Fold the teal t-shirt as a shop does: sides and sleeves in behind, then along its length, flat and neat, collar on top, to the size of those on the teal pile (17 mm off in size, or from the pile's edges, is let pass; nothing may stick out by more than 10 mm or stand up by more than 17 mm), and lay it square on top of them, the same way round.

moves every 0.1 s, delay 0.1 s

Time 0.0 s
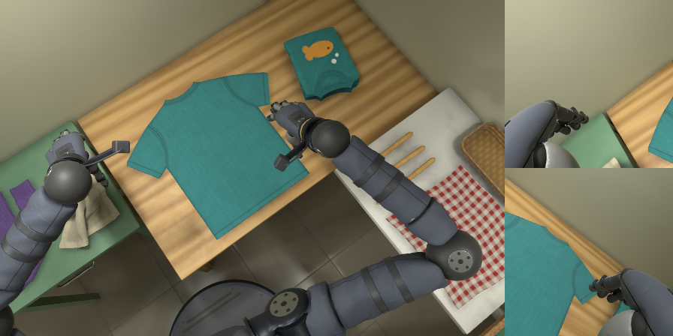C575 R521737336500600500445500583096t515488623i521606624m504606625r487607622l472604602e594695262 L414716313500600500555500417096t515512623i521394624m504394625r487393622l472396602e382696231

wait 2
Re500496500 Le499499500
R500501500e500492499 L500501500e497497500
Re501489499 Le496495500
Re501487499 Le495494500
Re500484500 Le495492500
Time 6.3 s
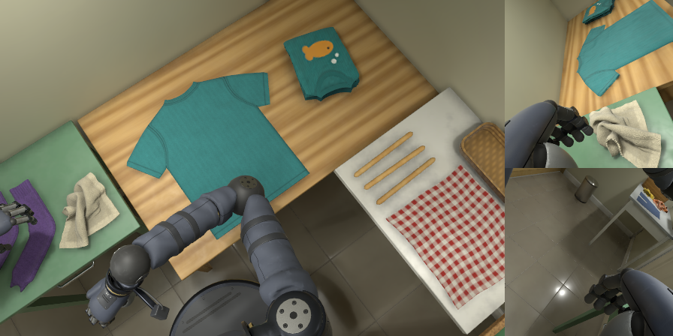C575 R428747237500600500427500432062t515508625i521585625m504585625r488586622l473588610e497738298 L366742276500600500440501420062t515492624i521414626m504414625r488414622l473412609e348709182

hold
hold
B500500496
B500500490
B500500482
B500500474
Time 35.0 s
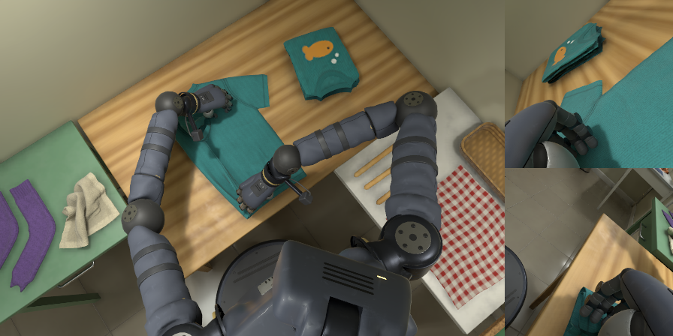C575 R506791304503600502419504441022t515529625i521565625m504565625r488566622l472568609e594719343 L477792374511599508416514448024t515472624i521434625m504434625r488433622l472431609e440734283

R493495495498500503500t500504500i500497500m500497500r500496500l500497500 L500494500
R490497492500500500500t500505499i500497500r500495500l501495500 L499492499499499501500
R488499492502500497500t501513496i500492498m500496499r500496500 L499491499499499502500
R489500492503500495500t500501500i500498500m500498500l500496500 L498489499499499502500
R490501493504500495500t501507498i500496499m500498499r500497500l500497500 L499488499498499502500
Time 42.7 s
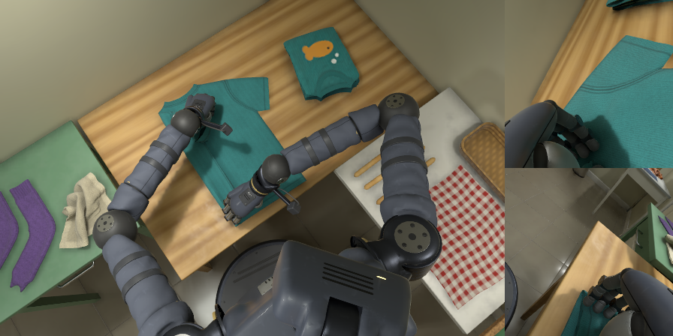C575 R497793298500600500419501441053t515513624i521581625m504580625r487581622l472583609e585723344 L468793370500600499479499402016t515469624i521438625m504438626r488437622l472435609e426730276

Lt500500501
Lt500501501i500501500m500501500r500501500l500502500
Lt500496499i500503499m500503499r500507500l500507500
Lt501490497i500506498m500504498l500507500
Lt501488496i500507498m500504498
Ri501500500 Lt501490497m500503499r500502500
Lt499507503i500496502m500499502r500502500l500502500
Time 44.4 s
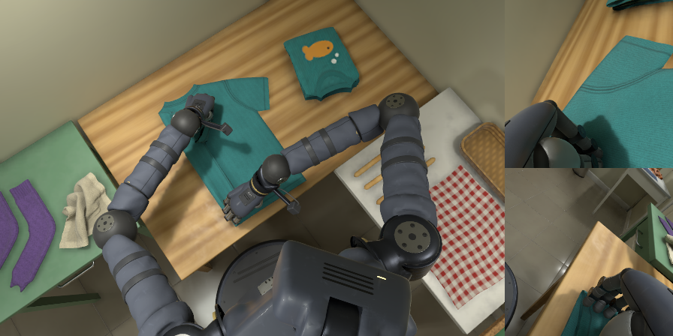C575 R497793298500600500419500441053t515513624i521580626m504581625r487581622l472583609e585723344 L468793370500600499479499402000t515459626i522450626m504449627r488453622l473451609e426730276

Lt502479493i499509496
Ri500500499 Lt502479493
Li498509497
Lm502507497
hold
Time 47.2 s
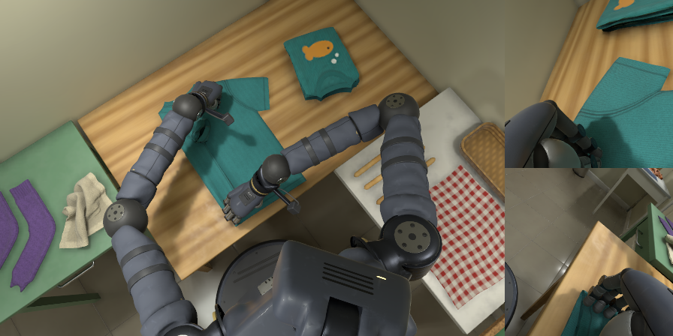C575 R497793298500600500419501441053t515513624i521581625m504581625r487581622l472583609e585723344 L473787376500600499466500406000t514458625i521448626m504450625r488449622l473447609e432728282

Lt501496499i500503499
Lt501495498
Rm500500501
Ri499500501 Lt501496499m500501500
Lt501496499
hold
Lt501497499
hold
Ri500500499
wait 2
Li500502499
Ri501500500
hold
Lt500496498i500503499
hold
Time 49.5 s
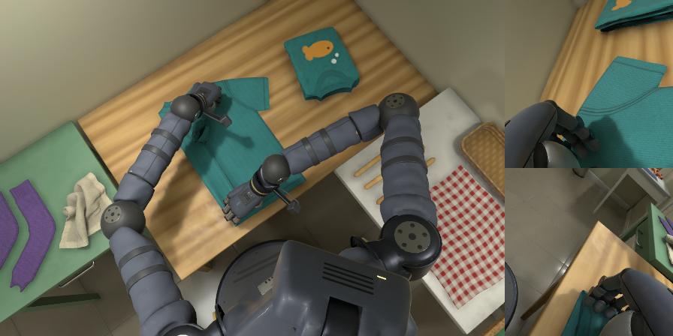C575 R497793298500600500419500441053t515513624i521581626m504581625r487581622l472583609e585723344 L472787375500600500464500407026t515473625i522433627m504433626r487432623l470430611e430728281

L493498489500505499500r500495499l502493498
R499501500500500500500i500500499m500500499 L491498488500506499500
L490498487500507500500l500498500
L490498487500507500500r500499500e487497490
L490499488500507500500e488497491
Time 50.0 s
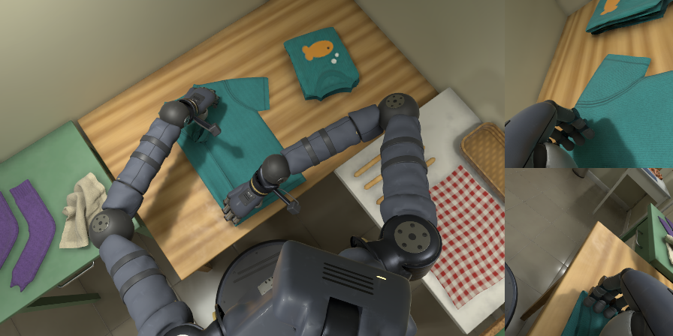C575 R497793298500600500419500441052t515513624i521580625m504580624r487581622l472583609e585723344 L467786369500600500454500411051t515486624i521420626m504420625r487419621l473417609e422727275

Ri501501500m500500501 L491499489500507500500
L491500490500507500500
L491500491500507500500
L491500492500507499500
L491501493501507499500
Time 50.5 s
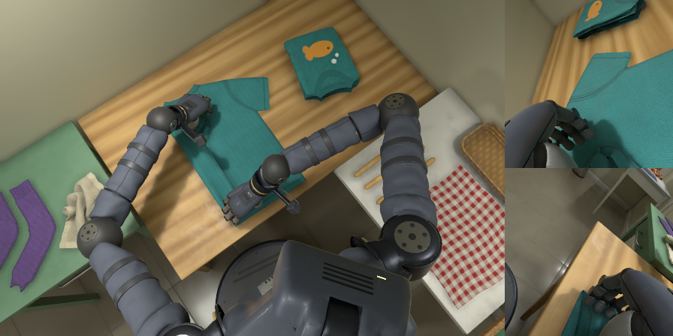C575 R497793298500600500419500441052t515513624i521581625m504580625r487581622l472583609e585723344 L463786364500600500443500418052t515486624i521420626m504420625r487419621l472417609e419727272

Rm500501500 L491502493502507498500
L491503494502507498500
Ri499500501 L492504494502506498500
L494505495502506498500
L495506496502506498500
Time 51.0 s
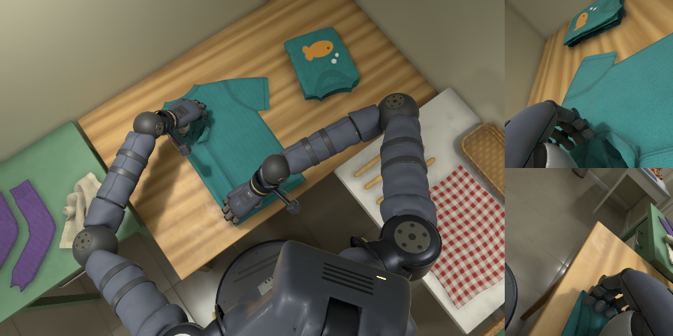C575 R497793298500600500419500441053t515513624i521581625m504580625r487581622l472583609e585723344 L459787360503600503434505425052t515486624i521420626m504420625r487419621l472417609e416730267

L497507497501506499500
L498507499501504499500
L500508500
Rm500501501 L500509500
L500508500
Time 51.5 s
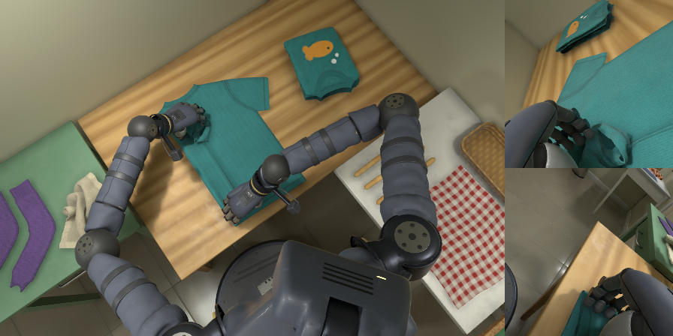C575 R497793298500600500419500441053t515513624i521580626m504581625r487581622l472583609e585723344 L457790359506600505428508431052t515486624i521420626m504420625r487419621l472417609e416733266

Ri500501499 L500505500
R500500500500500500500 L500503500
hold
Ri501500500 Lt501500501
R500501500
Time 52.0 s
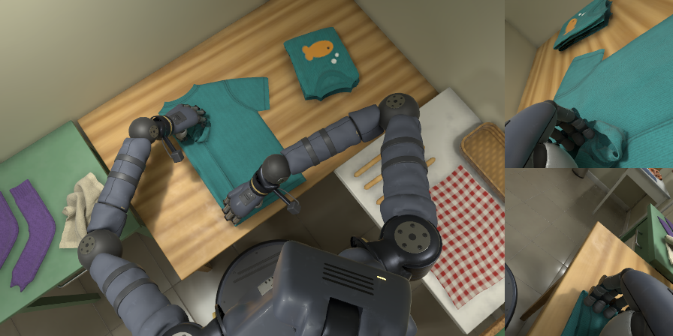C575 R497793298500600500419500441053t515513624i521581625m504581626r487581622l472583609e585723344 L457793359506600505428508431052t515486624i521420626m504420625r487419621l472417609e417734266

Rm500500499
Lt500501500
Ri499500501 L500502500499500501500
L500503500498500502500t500503500i500498500m500497500r500498500l500498500
Ri499499500 L501502501
L501502502499499501500t500506500i500496500m500496500r500496500l500497500
L501502502t500506500l500497500
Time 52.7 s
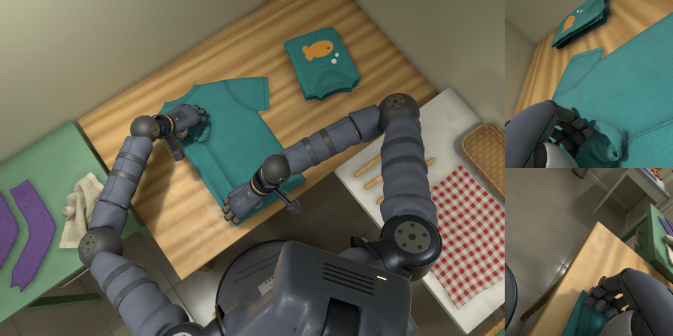C575 R497793298500600500419500441053t515513624i521580626m504581625r487581622l472583609e586723344 L457793359504600504428505431054t515487625i521419626m504418625r487418621l472415609e418734267

Rm500500501 L501502502t500507500i500496500m500497500r500496500l500497500
Ri501500500 L502502501t500507499i500496499m500497500l501499500
L502502501499499500500t500508499i500495499m500496500r500496500l501499500
L501502501t500507499i500496500m500496500l501498500
Rm500501500 L501501502t501507499i500496500m500495500r500496500l500496499
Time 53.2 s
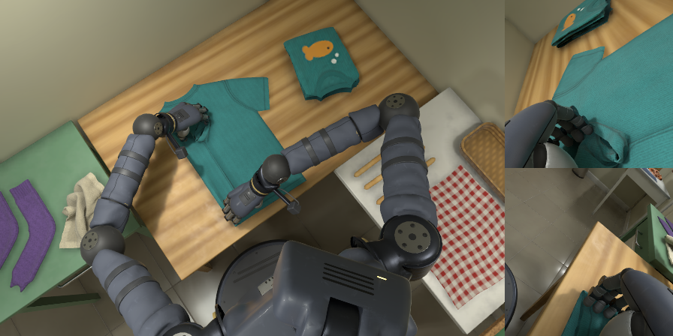C575 R497793298500600500419500441053t515513624i521580625m504580626r487581622l472583609e586723344 L458793360503600503429504430067t515495624i521413625m504414625r487413622l473412609e419733268

L502501502500500501500t501506500i500496501m500495501l500496499
L502501502t500507500i500495500m500494500r500496500l499495498
L502501502t500505500i500495500m500494500
L502501502499499500500t500506500i500494500m501493500r500496500l499495498
Lt500504500i500495500m501494500
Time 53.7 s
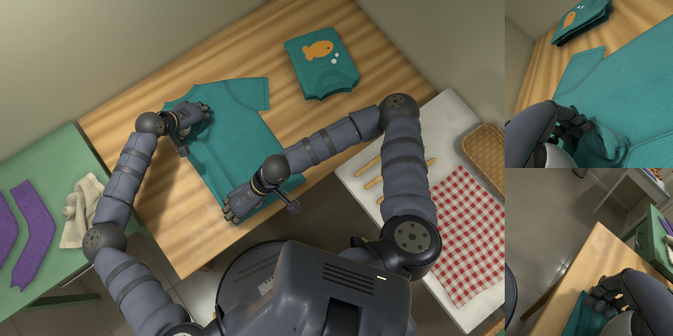C575 R497793298500600500419500441053t515513624i521580625m504581625r487581622l472583609e586723344 L459793361502600502429503430081t515503624i521407625m504407625r487407622l473408608e420733270

L501501502t500505500i500494500m500493500r500496500l500495498
L502501502i499495499
L503501502t500504500i499494499m500493500r500496500l500496498e501496503
L502501502
L502501502t500503499i500495499m500494499r500496500l500496498
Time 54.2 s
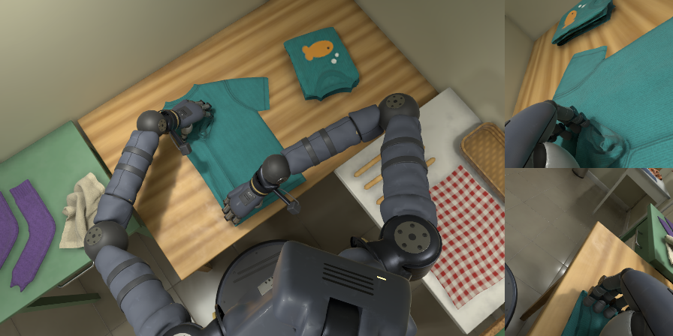C575 R497793298500600500419500441053t515513624i521580625m504581625r487581622l472583609e586723344 L460793362502600502430503429095t515509624i520399625m504399625r487402622l472402606e421732271

Ri499500500 L502501502
L502501502500499501500t500504499i501496499m500495500r500496500l499496498
L502501502i501498499m500499500
L502500502t500503499i501497499r500496500l500497498
L501500502499500500500i500499500m500502501l500498499
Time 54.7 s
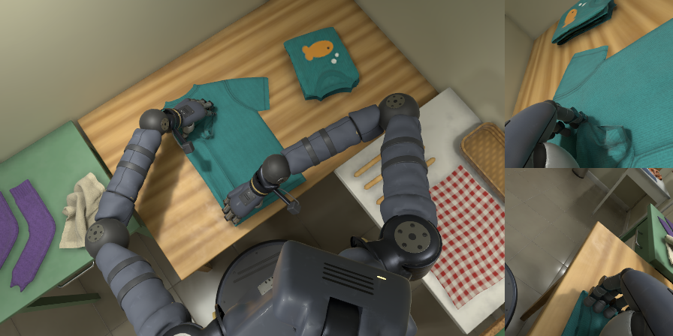C575 R497793298500600500419500441053t515513624i520581625m504581625r487581622l472583609e586723344 L461793363501600502430502429096t515514623i521394624m504391625r487396622l472397603e422732272

Ri501500500 L501500502i500499500
Lt500499500
Lt500498501
Lt500497501
hold
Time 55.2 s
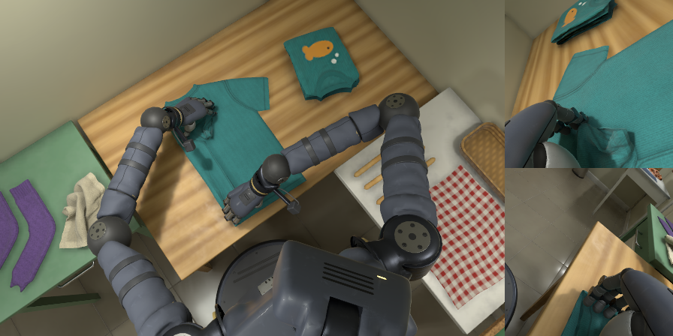C575 R497793298500600500419500441053t515513624i521581625m504581625r487581622l472583609e586723344 L462793364501600501430501429096t515513622i521395624m504393626r487394622l472396602e423732273

Li500499500
R500500500t500503500i500497500m500497500r500497500l500498500 Lt500494502i500504501m500504500r501503500l500502501
R500498500t500511500i500489500m500489500r500489500l500489500 L500499500t500486502i500512501m500512500r501512500l501509504
R500496500t501513498i500494499m500497499r500494500l500494500 L500498500t500485502i500514501r500512500
R500492500t502527493i499487497m500493498r500495500l500494500 L500497500t500488500i500511500m500511500r500511500
R500487500t504536487i499481495m500490497r500495500l500495500 L500495500t500491500i500511500m500511500r500512500l500507503
R501483502m500489498 L500492500t500490500i500511500m500511500r500512500l500514503
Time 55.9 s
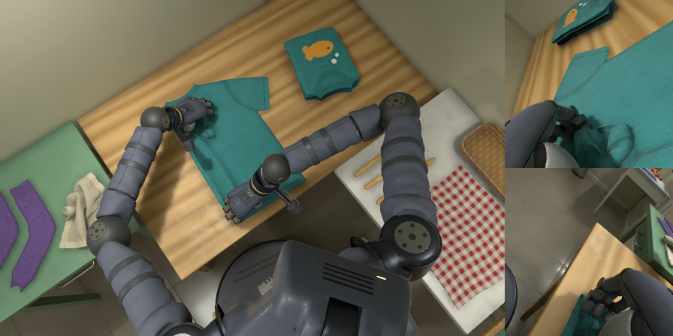C575 R497791298500600500419500441020t516535621i521568623m504572624r487573622l472575610e586721345 L461793364501600501430501429073t515497625i521411626m504408626r488408622l473405606e422731273

R503480503500501500500t502515494i500488497m500491498r500493500l500494500 L500489500t500489500i500511500m500512500r500512500l500517502
R508477510t497474509i501510503m500504502r500500499l500501500 L500487499t500491500i500505500m500512500r500510500l500509501
R513477517500502500500m500506503 L500487499t500492500i500505500m500505500r500505500l500505500
R510486513i500509503r500503500 Lt500498500i500504500m500505500r500504500
Lt500497500
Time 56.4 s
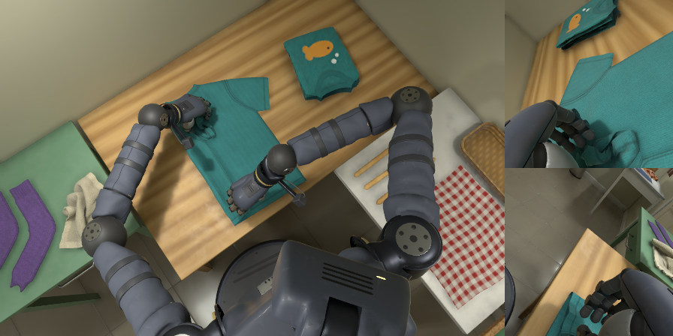C575 R500781302500600501418500443019t516533622i521566624m504568624r487568621l472571610e592715345 L461787364501600501430502429046t515484625i521422626m504423626r488423622l473421609e421729273

L500500500500501500500t500491498i500506499m500505499r500507500l500507500
Lt500498500i500501500m500501500r500501500l500501500
Li500499500m500499500r500499500l500499500
Lr500497500
Lt500501500
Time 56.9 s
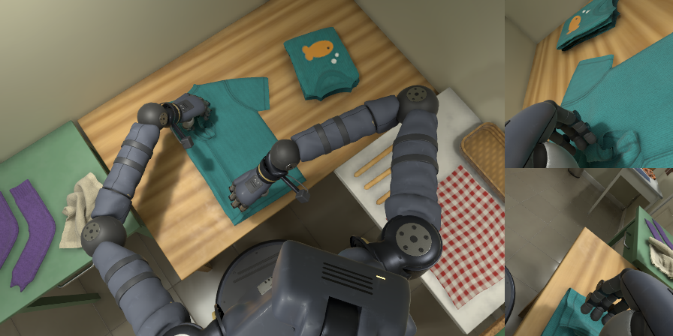C575 R501780303500600500418500443030t515525624i521569626m504569625r487570622l472572610e593715345 L461787364501600501429502429038t515480625i521427626m504426626r488427622l473425609e421729273

hold
hold
hold
R502499501 L497499496501500499500t500494500i500505500m500506500r500506500l500505500
R504498503 L495498493503501497500
R506497506 L493498491504501496500i500506500m500506500r500506500l500505500
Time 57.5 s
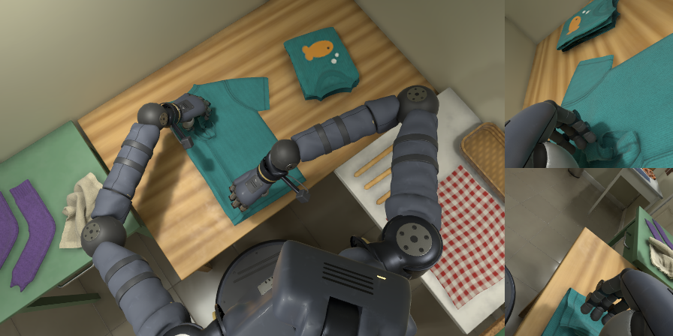C575 R502780304500600500418500443030t515525624i521569626m504569625r487570622l472572610e593715345 L461786363502600501429502429038t515479625i521427626m504427626r488427622l472425609e420729272

R509497510 L493498490504501496500t500495500i500506500m500506500r500505500l500505500
R514496514500501500500 L493498491504501496500t500496499i500502499m500502499r500506500l500507500
R517494517 L495499492504502496500t501484496i500508498m500505498r500506500l500507500
R519493521500501500500 L495500494504502496500t500496499i500503499m500502499
R520493525 L496500495504501495500t501488496i500507498m500504499r500503500l500503500
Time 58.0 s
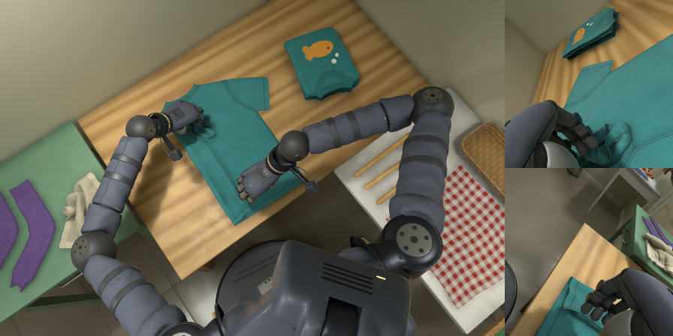C575 R508777310500600500417500444030t515525624i521569626m504569625r487570622l472572610e604712342 L458785359510599510428514432014t516465623i521437624m504436624r488438622l472436609e414733263

R522492529500501500500 L497502497503501496500t499507502i500498501m500499501r500497500l500497500
R523492532500502500500 L499503499502501498500t500498500i500500501m499500500r500501500l500501500
R522492535 L500508500501500499500t499508503i500496502m500498501r500497500l500497500
R521493536500501499500e516492492 L500512500
R518493536500501499500e512492494 L500514500
